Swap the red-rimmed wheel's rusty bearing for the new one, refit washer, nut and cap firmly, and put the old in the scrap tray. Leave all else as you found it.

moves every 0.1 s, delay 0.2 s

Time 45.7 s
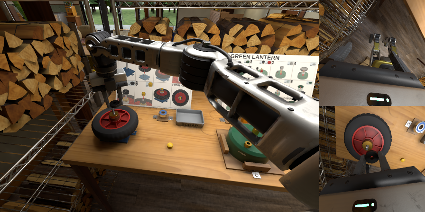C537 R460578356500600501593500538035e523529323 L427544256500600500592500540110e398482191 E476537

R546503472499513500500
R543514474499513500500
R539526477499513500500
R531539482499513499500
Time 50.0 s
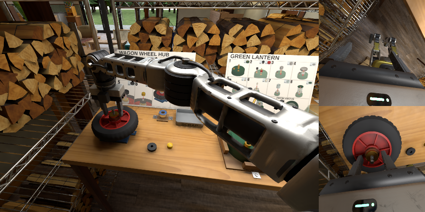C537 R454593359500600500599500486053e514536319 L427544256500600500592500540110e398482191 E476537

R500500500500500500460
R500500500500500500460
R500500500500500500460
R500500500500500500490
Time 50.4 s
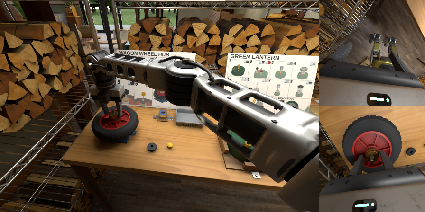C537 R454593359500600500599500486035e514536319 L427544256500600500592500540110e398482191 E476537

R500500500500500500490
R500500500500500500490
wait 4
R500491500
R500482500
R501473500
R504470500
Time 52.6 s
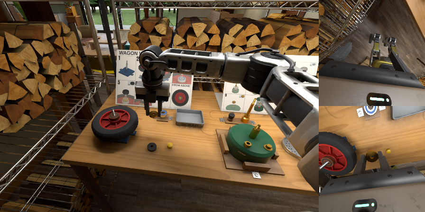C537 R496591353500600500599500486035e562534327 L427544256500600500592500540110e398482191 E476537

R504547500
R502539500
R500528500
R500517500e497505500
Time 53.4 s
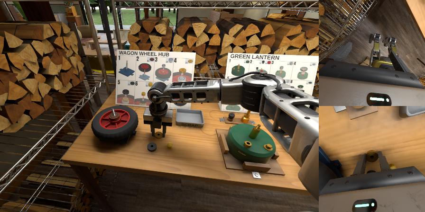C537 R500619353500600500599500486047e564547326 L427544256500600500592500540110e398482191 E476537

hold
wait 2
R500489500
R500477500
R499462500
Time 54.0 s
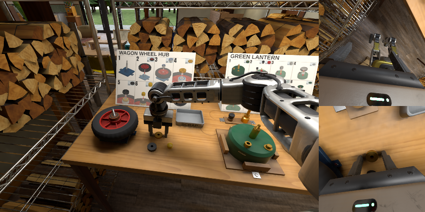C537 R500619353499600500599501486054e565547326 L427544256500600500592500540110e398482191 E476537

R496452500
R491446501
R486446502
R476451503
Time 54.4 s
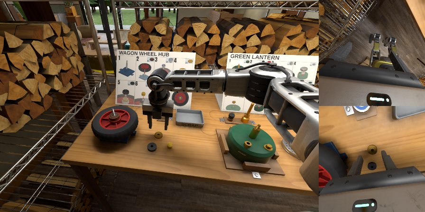C537 R499604353499600500599501486054e566540326 L427544256500600500592500540110e398482191 E476537

R467458504500500499506
R457470505
R450483507
R445494507
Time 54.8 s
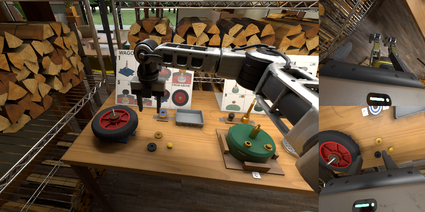C537 R487581355500600500599500486060e551530328 L427544256500600500592500540110e398482191 E476537

R445501507
R450510506
R455518506
R470530505
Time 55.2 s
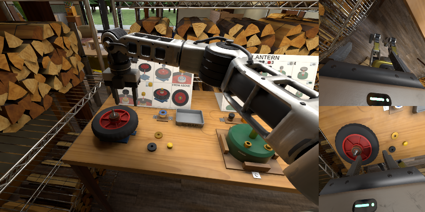C537 R467578357500600500599500486060e531529326 L427544256500600500592500540110e398482191 E476537

R487540503
R498537502
R500525501
R500513501
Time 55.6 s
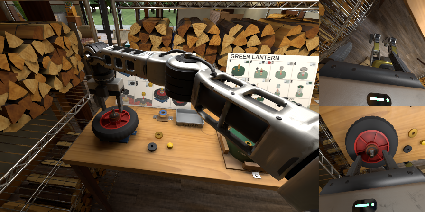C537 R454592359500600500599500486060e514536319 L427544256500600500592500540110e398482191 E476537

hold
hold
R500500500500500500460
R500500500500500500460
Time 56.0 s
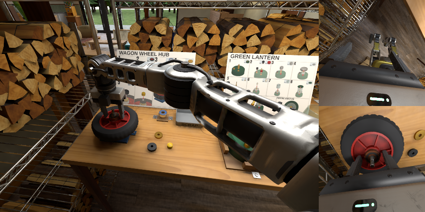C537 R454596359500600500599500486060e514538319 L427544256500600500592500540110e398482191 E476537

R499500500500500501490
R500500500500500500490
R500500500500500500490
hold
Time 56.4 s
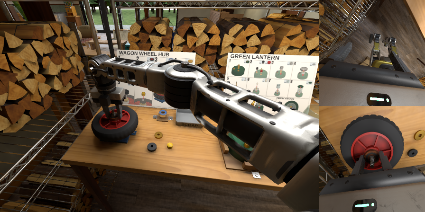C537 R454596359500600500599500486041e514538319 L427544256500600500592500540110e398482191 E476537

hold
R500490500
R500480500
R500471500
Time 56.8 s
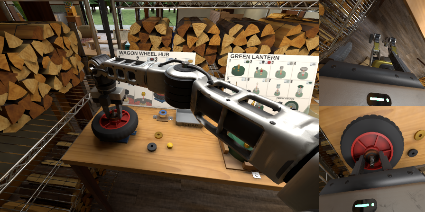C537 R454595359500600500599500486041e514537319 L427544256500600500592500540110e398482190 E476537

R500467500
R502465500
R507467501
R525475505
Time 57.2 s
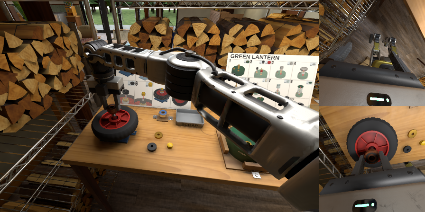C537 R454584359500600501599500486041e514533319 L427544256500600500592500540110e398482191 E476537

R543483508
R554491510
R556496510
R555500510
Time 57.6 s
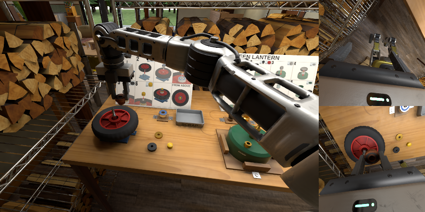C537 R467574361500600501599501486041e526527324 L427544256500600500592500540110e398482190 E476537

R555501510
R555500511
R555500511
R555500510
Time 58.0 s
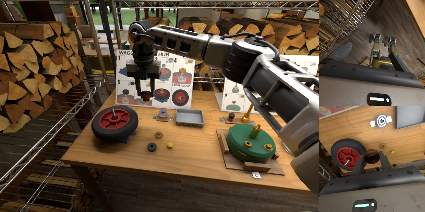C537 R491574366499600501599501486041e549528328 L427544256500600500592500540110e398482190 E476537

R555500510
R555503510
R553509510
R547520509e529506490
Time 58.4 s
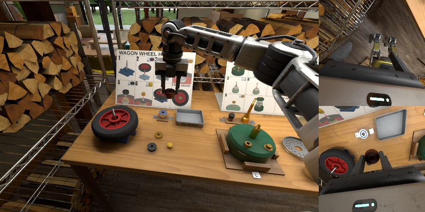C537 R517574371499600500599501486041e572529324 L427544256500600500592500540110e398482191 E476537

R540532508e525510490
R529543506e517514493
R519547504
R509540502
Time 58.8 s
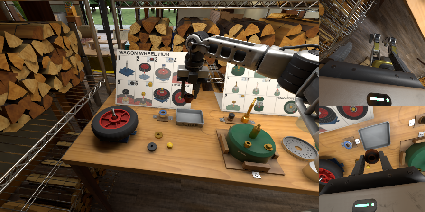C537 R533585374500600500599500486041e581532321 L427544256500600500592500540110e398482190 E476537

R503528501
R500514500
hold
hold
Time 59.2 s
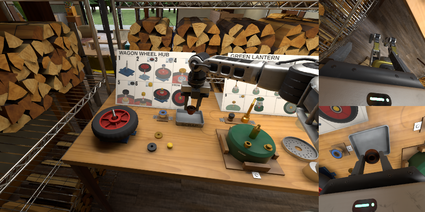C537 R537600374500600500599500486041e584538320 L427544256500600500592500540110e398482191 E476537

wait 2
R500508500
R500518500
R500525500
R500525500
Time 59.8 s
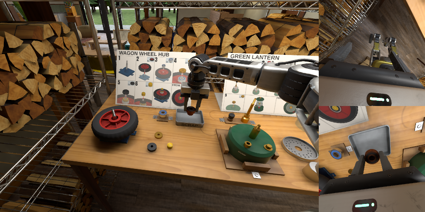C537 R537603374500600500599500486041e583540320 L427544256500600500592500540110e398482191 E476537

R500520500
R500512500
R500505500
R500502500500500500519
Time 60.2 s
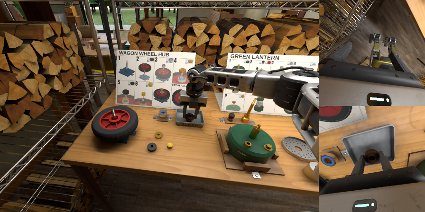C537 R537612374500600500599500486041e582543320 L427544256500600500592500540110e398482191 E476537

hold
hold
hold
hold
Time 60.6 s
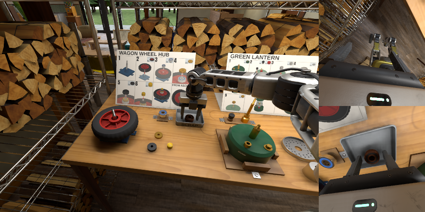C537 R537613375500600500599500486060e582543320 L427544256500600500592500540110e398482191 E476537

hold
R500491500
R498482500
R487475503
R475474507
R462482510
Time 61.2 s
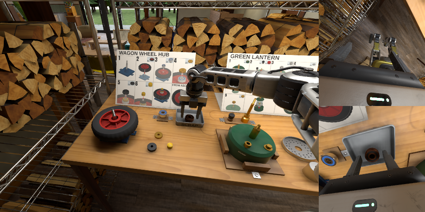C537 R536608375500600500599500486060e581541321 L427544256500600500592500540110e398482191 E476537

R454493511
R451499512
R454499512
R464499509
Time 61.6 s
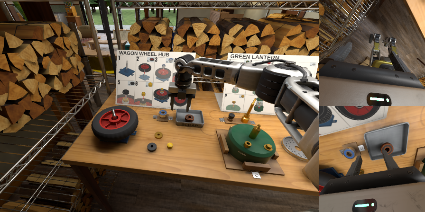C537 R519602379500600500599500486060e565540326 L427544256500600500592500540110e398482191 E476537

R476500506
R489500504
R496500502
hold
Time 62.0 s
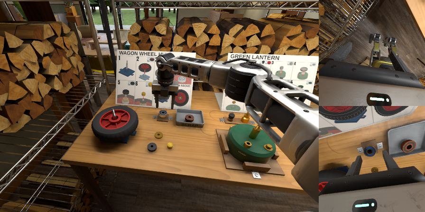C537 R506602382500600500599500486060e553541328 L427544256500600500592500540110e398482191 E476537

hold
R500506499
R500513499
R500520499
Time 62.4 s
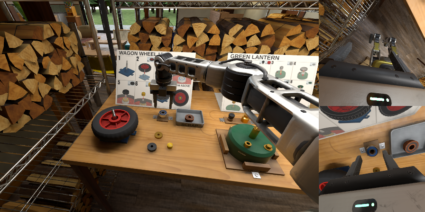C537 R505602383500600500599500486060e552541328 L427544256500600500592500540110e398482191 E476537

R500522499
R500519499
R500512500
R500506500
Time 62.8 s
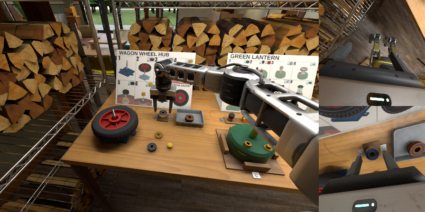C537 R505610382500600500599500486060e551545327 L427544256500600500592500540110e398482191 E476537

hold
hold
R500500500500500500460
R500500500500500500460
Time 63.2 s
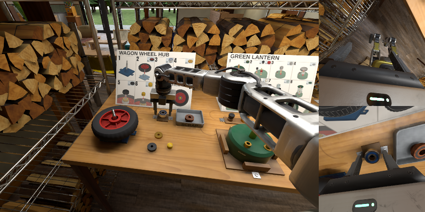C537 R505613382500600500599500486060e550546327 L427544256500600500592500540110e398482191 E476537

R500500500500500500460
R500500500500500500490
R500500500500500500490
R500500500500500500490
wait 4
R500491500
R500480500
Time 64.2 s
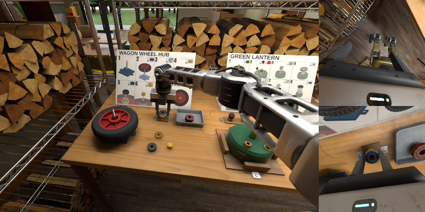C537 R505613382500600500599500486041e550546327 L427544256500600500592500540110e398482191 E476537

R499464500
R498454499
R494449497
R489449495
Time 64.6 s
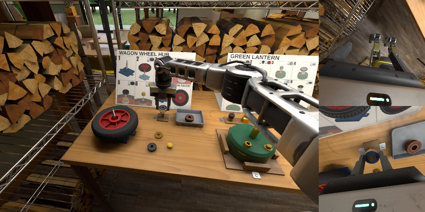C537 R505599382500600501599500486041e552539328 L427544256500600500592500540110e398482191 E476537

R482452492
R475458488
R466468484
R458478480
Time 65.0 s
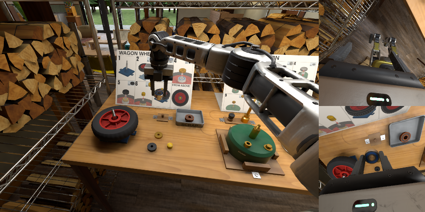C537 R499581380500600500599500486041e550532328 L427544256500600500592500540110e398482191 E476537

R454489478
R453496478
R453500478
R453501478
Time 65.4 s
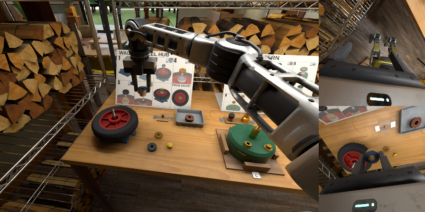C537 R481573371500600500599500486041e539527327 L427544256500600500592500540110e398482191 E476537

R454504478
R457508480
R469513486
R482514492
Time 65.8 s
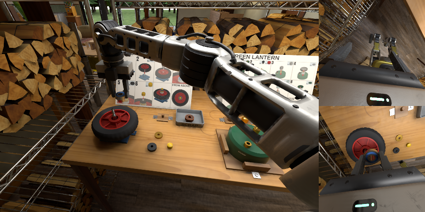C537 R461574362500600500599500486041e523527323 L427544256500600500592500540110e398482191 E476537

R493509497
hold
hold
hold
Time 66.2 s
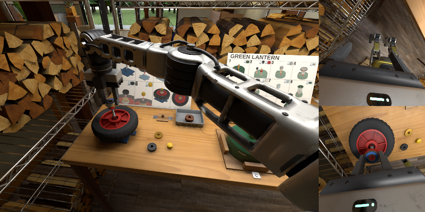C537 R454579359500600500599500486041e514529319 L427544256500600500592500540110e398482191 E476537

R500507500
R500515500
R500521500
R500523500
R500521500
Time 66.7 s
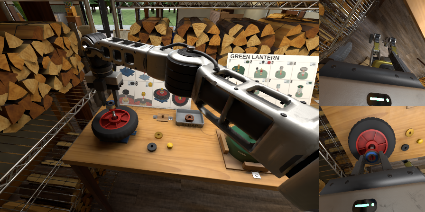C537 R454583359500600500599500486041e515532319 L427544256500600500592500540110e398482191 E476537

R500517500
R500514500
R500514499
R500514499
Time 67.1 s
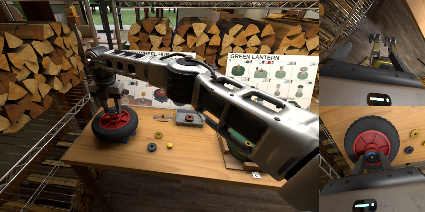C537 R454591359500600500599500486041e515535319 L427544256500600500592500540110e398482191 E476537

R500512500
R500507500
hold
hold
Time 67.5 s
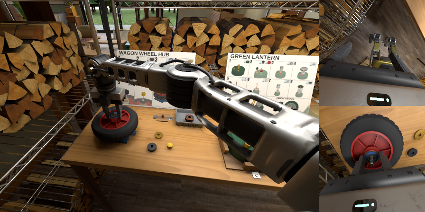C537 R454597359500600500599500486041e515538319 L427544256500600500592500540110e398482190 E476537

R500501499499500500519
R500500499
hold
hold
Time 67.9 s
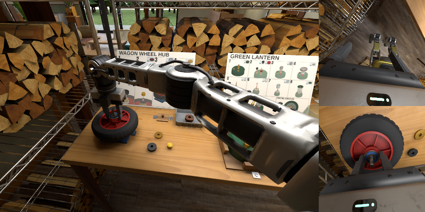C537 R454597359500600500599500486056e514539319 L427545256500600500592500540110e398482191 E476537

hold
hold
R500490501
R501478501
R505465499
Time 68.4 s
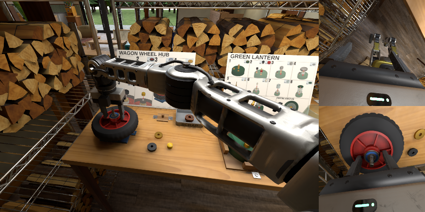C537 R454597359500600500599500486060e514538319 L427544256500600500592500540110e398482191 E476537

R512459498
R528468497
R543483495500500500494
R553495494e561495517
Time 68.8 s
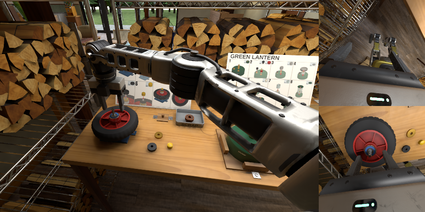C537 R457584358500600500599500486060e518532321 L427544256500600500592500540110e398482191 E476537

R555499494
R554507493
R552516494
R544530495
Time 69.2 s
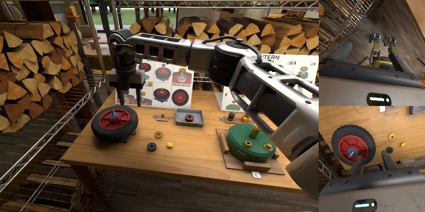C537 R480579356499600501599501486054e550529328 L427544256500600500592500540110e398482190 E476537

R535540496
R524548496
R515550498
R507542499
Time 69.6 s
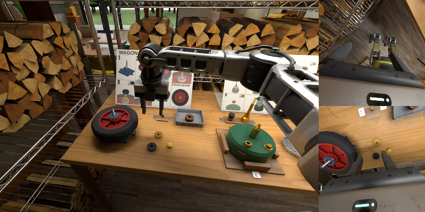C537 R496590354499600500599501486054e563534327 L427544256500600500592500540110e398482190 E476537

R502530500
R500516500
hold
hold
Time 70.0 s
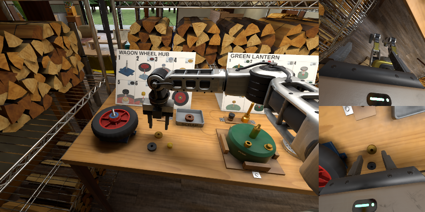C537 R500607353500600500599500486054e566542326 L427544256500600500592500540110e398482190 E476537

hold
hold
R500505500
R500511500
R500517500
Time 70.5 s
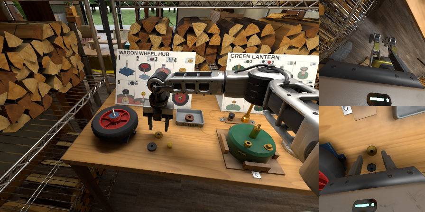C537 R500609353500600500599500486054e566543326 L427544256500600500592500540110e398482190 E476537

R500520500
R500517500
R500511500
R500505500
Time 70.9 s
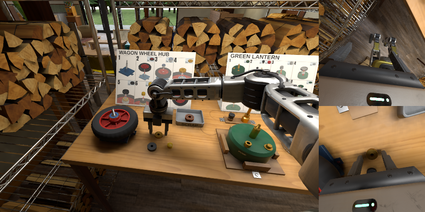C537 R500617353500600500599500486054e565546326 L427544256500600500592500540110e398482190 E476537

R500502500
hold
R500500500500500500460
R500499500500500500460
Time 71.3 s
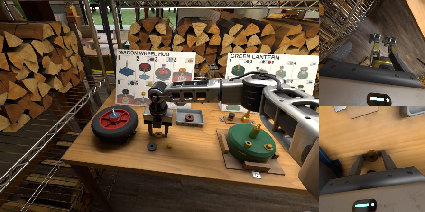C537 R500618353500600500599500486054e564547326 L427544256500600500592500540110e398482190 E476537

R500499500500500500460
R500500500500500500490
R500500500500500500490
R500500500500500500490
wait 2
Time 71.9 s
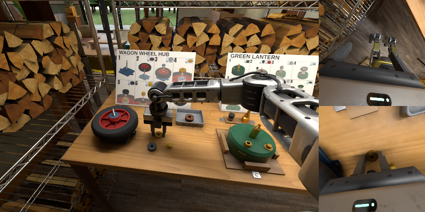C537 R500618353500600500599500486035e564547325 L427544256500600500592500540110e398482190 E476537

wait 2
R500490500
R500478500
R499464500
R498454500500500499500
R493448501
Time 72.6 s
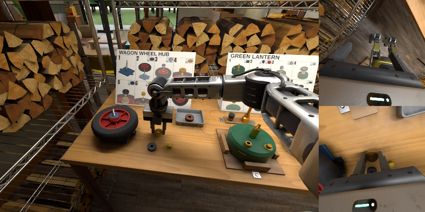C537 R500610353500600500599500486035e566543326 L427544256500600500592500540110e398482190 E476537

R488448501e491475503
R480451502e482475503
R473456504
R462467504
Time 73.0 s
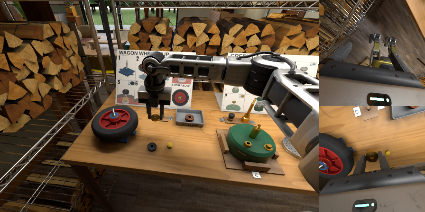C537 R496590353500600500599500486035e564536327 L427544256500600500592500540110e398482191 E476537

R454477505
R449489506
R447498507
R448505507
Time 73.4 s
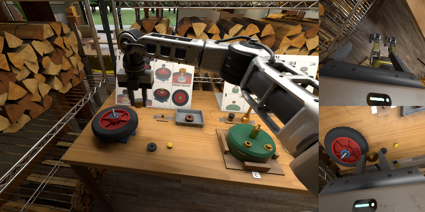C537 R479577355501600499599499486035e548529328 L427544256500600500592500540110e398482191 E476537

R452509507
R465512505
R479515503
R491511502
